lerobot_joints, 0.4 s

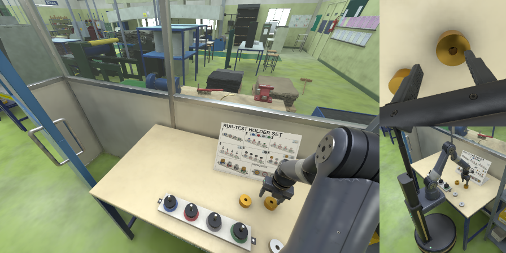R joints 7 42 97 1 42 -2, 474 -52 63, -1 1 -100, -10 -99 -1, 67. Torso joints 534. Base. Camera 22 185 753, 74 29 -61, 37 -93 0
{"j1.pos": 7.5, "j2.pos": 42.0, "j3.pos": 97.0, "j4.pos": 0.7, "j5.pos": 41.5, "j6.pos": -2.0, "grip.pos": 61, "t1.pos": 533.6, "forward.pos": 0.0, "left.pos": 0.0, "turn_left.pos": 0.0}

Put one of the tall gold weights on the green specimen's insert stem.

{"j1.pos": 9.7, "j2.pos": 42.9, "j3.pos": 95.8, "j4.pos": -0.1, "j5.pos": 41.6, "j6.pos": -9.5, "grip.pos": 61, "t1.pos": 533.6, "forward.pos": 0.0, "left.pos": -0.1, "turn_left.pos": 0.0}
